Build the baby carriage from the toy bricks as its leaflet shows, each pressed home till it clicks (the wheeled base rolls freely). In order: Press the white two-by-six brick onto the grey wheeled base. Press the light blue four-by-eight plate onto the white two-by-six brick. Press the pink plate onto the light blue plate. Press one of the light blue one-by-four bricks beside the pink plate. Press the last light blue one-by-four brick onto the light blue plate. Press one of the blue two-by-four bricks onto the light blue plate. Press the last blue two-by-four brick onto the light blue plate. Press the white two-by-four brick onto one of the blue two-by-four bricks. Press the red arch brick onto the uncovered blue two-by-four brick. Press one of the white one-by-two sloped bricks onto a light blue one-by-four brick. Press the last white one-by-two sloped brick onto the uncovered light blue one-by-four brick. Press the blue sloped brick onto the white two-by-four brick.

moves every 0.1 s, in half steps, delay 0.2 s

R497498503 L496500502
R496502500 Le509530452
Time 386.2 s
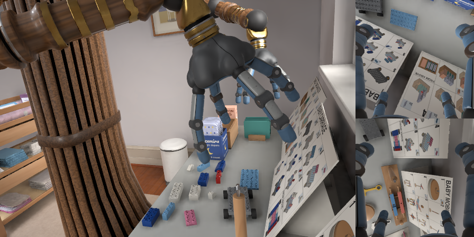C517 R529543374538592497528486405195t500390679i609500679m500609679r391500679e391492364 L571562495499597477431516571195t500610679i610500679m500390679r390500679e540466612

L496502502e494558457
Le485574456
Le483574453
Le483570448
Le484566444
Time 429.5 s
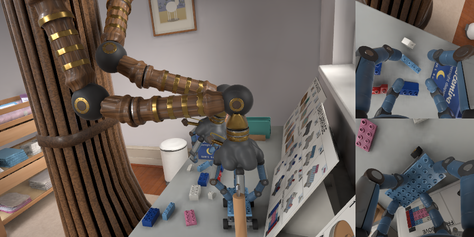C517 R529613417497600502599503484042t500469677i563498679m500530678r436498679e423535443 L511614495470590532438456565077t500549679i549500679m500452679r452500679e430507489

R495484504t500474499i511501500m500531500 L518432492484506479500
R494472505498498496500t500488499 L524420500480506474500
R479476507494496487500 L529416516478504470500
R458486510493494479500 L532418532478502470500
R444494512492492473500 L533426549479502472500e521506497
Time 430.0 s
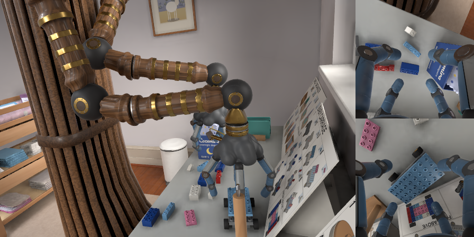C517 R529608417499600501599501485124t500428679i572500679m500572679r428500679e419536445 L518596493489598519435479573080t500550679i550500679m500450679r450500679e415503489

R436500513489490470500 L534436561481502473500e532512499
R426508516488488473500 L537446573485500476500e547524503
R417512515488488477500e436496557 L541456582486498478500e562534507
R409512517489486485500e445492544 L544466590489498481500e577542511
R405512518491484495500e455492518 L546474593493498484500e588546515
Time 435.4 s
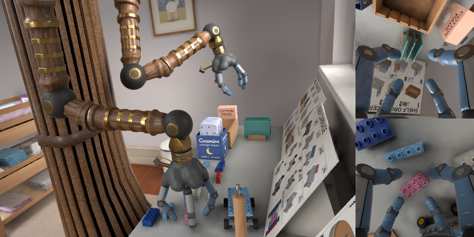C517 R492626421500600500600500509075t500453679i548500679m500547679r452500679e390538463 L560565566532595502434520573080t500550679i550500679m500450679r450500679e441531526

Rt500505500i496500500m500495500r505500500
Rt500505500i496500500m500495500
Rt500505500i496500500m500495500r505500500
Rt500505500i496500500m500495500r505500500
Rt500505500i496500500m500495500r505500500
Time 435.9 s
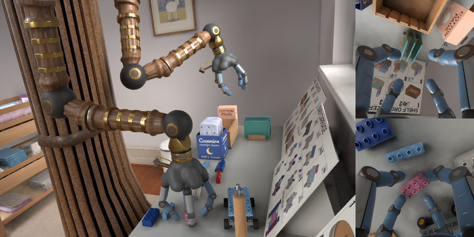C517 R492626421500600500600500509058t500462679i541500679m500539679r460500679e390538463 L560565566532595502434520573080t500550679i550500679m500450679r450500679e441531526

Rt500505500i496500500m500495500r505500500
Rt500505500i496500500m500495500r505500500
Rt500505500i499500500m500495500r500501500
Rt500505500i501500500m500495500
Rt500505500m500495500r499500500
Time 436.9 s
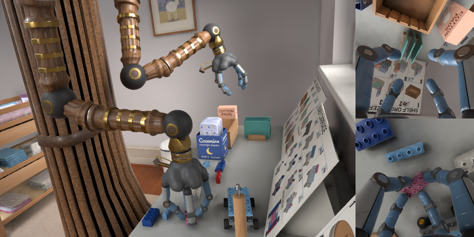C517 R492626421500600500600500509026t500478679i537500679m500524679r465500679e390538463 L560565566532595502434520573080t500550679i550500679m500450679r450500679e441531526

Rt500505500m500494499
Rt500506500m500498499
Rt500503498i497500499m500495497r504500499
Rt500505496i492500497m500491495r509500497
hold
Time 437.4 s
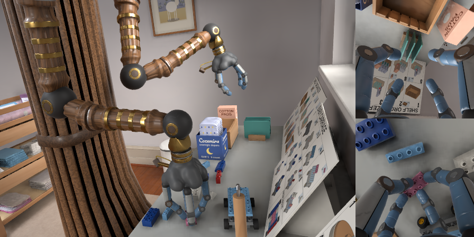C517 R492626421500600500600500509015t500484680i537500679m500518679r465500679e390538463 L560565567532595502434520573080t500550679i550500679m500450679r450500679e441531526

Ri494500498
Rt500505497i493500497m500490495r508501496
Ri491500497m500489495r509501496
Rt500506497i490500496m500488494r511501495
Rt500507496i489500496m500487493r512501495
Rt500508496i488500495m500486492r513501494
hold
R499494503
R503474503499502498500
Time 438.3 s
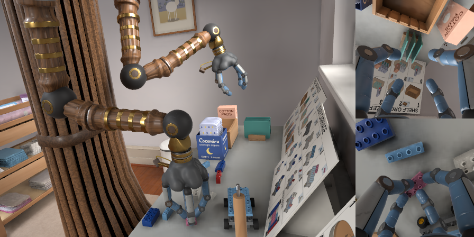C517 R492626421500600500600500509013t500485678i535500678m500517679r467499678e390538463 L560565567532595502434520573080t500550679i550500679m500450679r450500679e441531526

R518454501499504492500
R537440499495510485500
R562432496496514482500
R584430493496518482500
R599440491500520489500
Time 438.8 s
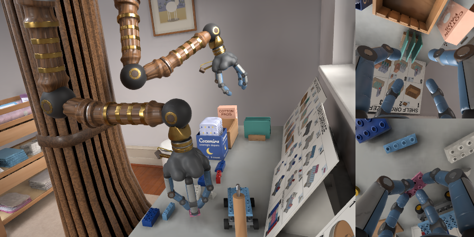C517 R498614421508600497600492503012t500485678i534500678m499517678r470500677e390538463 L560565566532595502434520573080t500550679i550500679m500450679r450500679e441531526

R597462492504518505500
R586482492507514516500
R569498493508512518500
R546504495506508513500
R522506501503504507500
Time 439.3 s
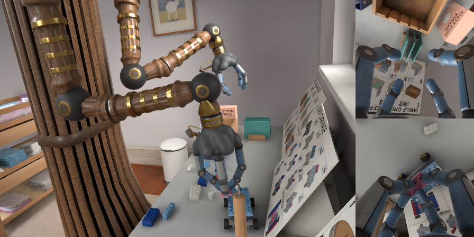C517 R524603418506600498599494487012t500485678i534500678m499517678r470500677e415537448 L560565566532595502434520573080t500550679i550500679m500450679r450500679e441531526

R507504501
hold
hold
hold
hold
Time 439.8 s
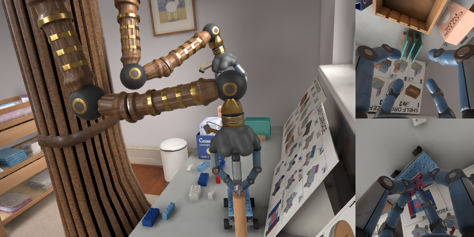C517 R528603417500600500599500483012t500485678i534500678m499516678r470500677e420536445 L560565567532595502434520573080t500550679i550500679m500450679r450500679e441531526

hold
R498520501503498501500
R498534501
R498532501
R498522501
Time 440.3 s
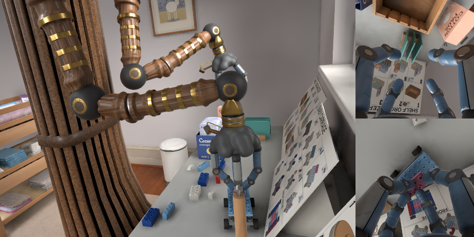C517 R529606417500600501599501484012t500485678i534500678m499516678r470500677e421536445 L560565567532595502434520573080t500550679i550500679m500450679r450500679e441531526

R498514501
R496512502
R496510502
R496512502
R496524502
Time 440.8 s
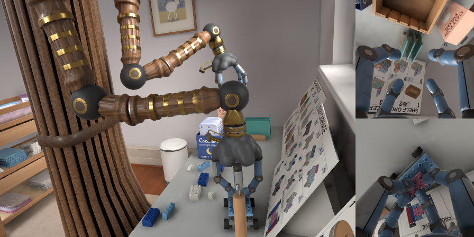C517 R529611417500600501599500484012t500485678i534500678m499516678r470500677e421536445 L560565567532595502434520573080t500550679i550500679m500450679r450500679e441531526

R496534502
R495534504
Rt500507496i490500496m500489494r508500497
R495524502t500503498i495500498m500494497r503500499
R495514502
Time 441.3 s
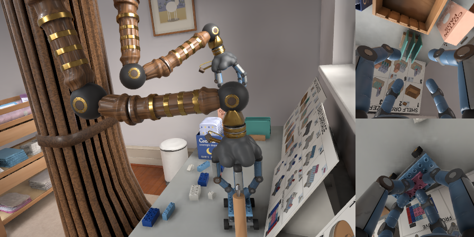C517 R529611417500600500599500484011t500485678i534500678m500516678r470500676e422536444 L560565567532595502434520573080t500550679i550500679m500450679r450500679e441531526

R495512502
Rt500505498i493501497m500492496r505500499
Rt500506498i492501497m500491496r507501499
R495512504t500507497i490501496m500490495r508500498
R495512504t500507496i489500496m500488494r509500497
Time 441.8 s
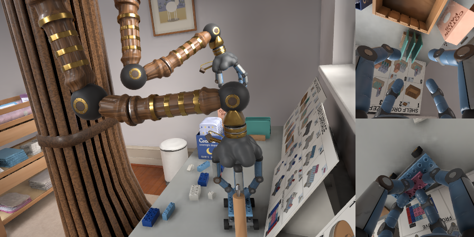C517 R529611417500600501599500484011t500485678i535500678m500516678r470500676e421536445 L560565567532595502434520573080t500550679i550500679m500450679r450500679e441531526

R495506504t500508496i488500495m500487493r510500496
R495498502
hold
hold
R498504501
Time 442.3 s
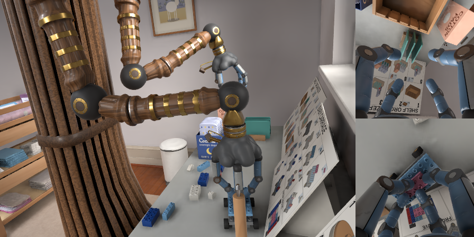C517 R529610417500600501599500484011t500485678i534500678m500516678r470500677e421536445 L560565566531595502434520573080t500550679i550500679m500450679r450500679e441531526

R498508501
R498510501
R498512501
R498522501
R496532502
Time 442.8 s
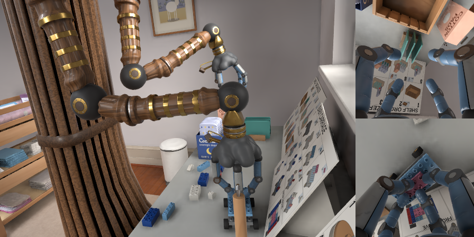C517 R529611417500600501599500484011t500485678i534500678m500516678r470500677e421536445 L560565567532595502434520573080t500550679i550500679m500450679r450500679e441531526

R497532503
Rt500507496i490500496m500489494r508500497
R497518503t500503498i495500498m500494497r503500499
R496508502
R496506502
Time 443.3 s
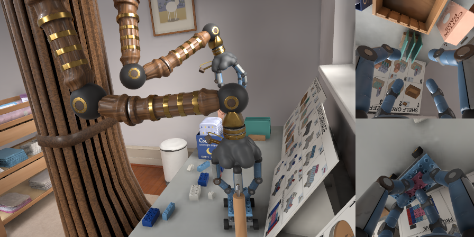C517 R529612417500600500599500484011t500485678i534499678m500515678r470500676e422536445 L560565567532595502434520573080t500550679i550500679m500450679r450500679e442531526

Rt500505498i493501497m500492496r506501499
Rt500506497i492501497m500491495r507501498
Rt500507496i491501496m500490494r508501497
Rt500508496i489500496m500489494r509500497
Ri488500495m500487493r510500496
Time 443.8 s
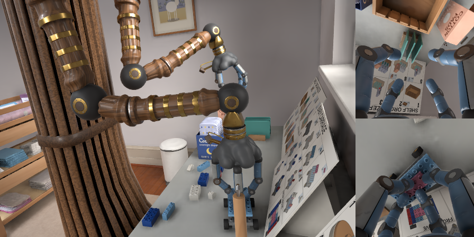C517 R529612417500600500599500484011t500485678i534500678m500515678r470500676e421536445 L560565567532595502434520573080t500550679i550500679m500450679r450500679e441531526

hold
R497504503t500503497i491500496m500493495r507500497
R497502503t500486500i502500498m500512499r495500500
R498500501t500471501i511500500m500528501r485500502
R498496501t500475502i514500502m500531502r482500503
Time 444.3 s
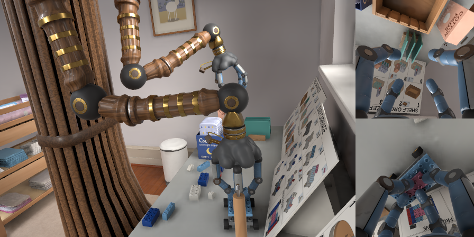C517 R529612417500600500599500484012t500484677i534500678m500516678r470500676e421536445 L560565566532595502434520573080t500550679i550500679m500450679r450500679e441531526

R496482502t500482501m500522502r483500503
R493468503499500498500r488500501
R471472509496502491500i502500500r496500500
R444488516493504479500r502500500
R428500519491506471500
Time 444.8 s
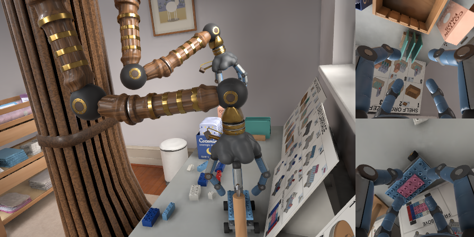C517 R528606417502600500599498483075t500453679i547500679m500547679r449500679e417537447 L560565566532595502434520573080t500550679i550500679m500450679r450500679e441531526

R422504522493506470500
R421508524493508470500
R417512524493510475500
R400514527498512486500e432488530
R387514531502514495500
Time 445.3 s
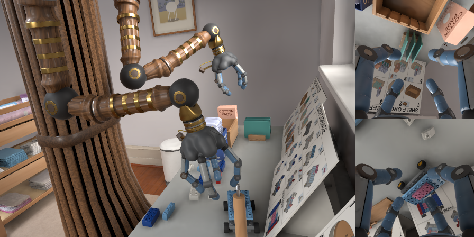C517 R510605422526596493594473478076t500452679i548500679m500548679r452500679e383536467 L560565567532595502434520573080t500550679i550500679m500450679r450500679e441531526

R383514533502514499500
R385516532500514500500
R397514529498512495500
R414510523494510492500
R437508517495506494500
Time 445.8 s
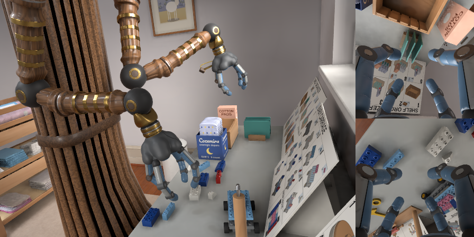C517 R480607430530595490589469466076t500452679i548500679m500548679r452500679e355525482 L560565566532595502434520573080t500550679i550500679m500450679r450500679e442531526

R460506513
R479506507
hold
R496504502
hold
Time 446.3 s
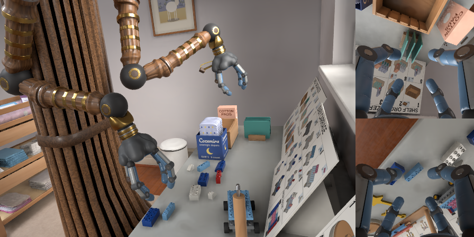C517 R469608433533593486586464464076t500452679i548500679m500548679r452500679e346519487 L560565566532595502434520573080t500550679i550500679m500450679r450500679e442531526

hold
hold
R496504502
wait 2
Rt500514501i502500500m500492501r498500500
Rt500511503m500493502
Rt500515500m500493502
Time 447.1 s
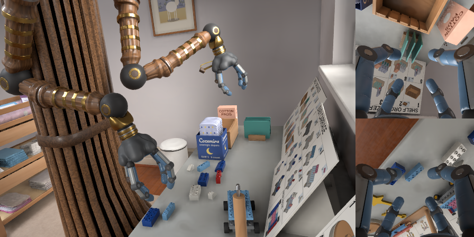C517 R468608433533593486586464464071t500456680i548500679m500546679r452500679e346519487 L560565566532595502434520573080t500550679i550500679m500450679r450500679e442531526

Rt500527488m500492501
Rt500530484m500491500
Rt500526485m500489499
Rt500520487m500488498
Rt500518488m500492498
